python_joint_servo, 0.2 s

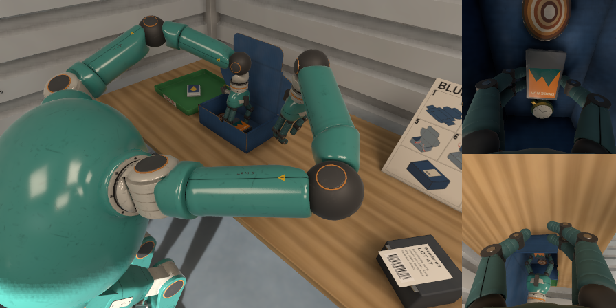R joints 119 90 -62 109 110 -89 -125, 509 -245 936, 14 22 -97, -99 9 -12, 26, tips 0 -22 146, 12 21 147, -12 21 146. L joints 141 40 -102 82 -66 75 66, 548 1 821, 0 0 -100, 100 0 0, 52, tips 0 42 145, 12 -27 147, -12 -27 146. Torso joints 305. Base. Camera -54 -616 1424, 51 56 -65, 74 -68 0
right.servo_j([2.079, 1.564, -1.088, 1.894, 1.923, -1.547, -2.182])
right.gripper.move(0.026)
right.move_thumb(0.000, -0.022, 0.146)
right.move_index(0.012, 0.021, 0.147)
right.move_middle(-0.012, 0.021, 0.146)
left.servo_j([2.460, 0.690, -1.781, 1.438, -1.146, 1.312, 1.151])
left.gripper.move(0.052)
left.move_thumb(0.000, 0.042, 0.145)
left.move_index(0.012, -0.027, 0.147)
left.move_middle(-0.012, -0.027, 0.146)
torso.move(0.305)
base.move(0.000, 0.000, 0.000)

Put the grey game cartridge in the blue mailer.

right.gripper.move(0.025)
left.servo_j([2.460, 0.691, -1.781, 1.438, -1.146, 1.311, 1.151])
left.gripper.move(0.054)
left.move_thumb(0.000, 0.044, 0.145)
left.move_index(0.012, -0.029, 0.146)
left.move_middle(-0.012, -0.029, 0.146)
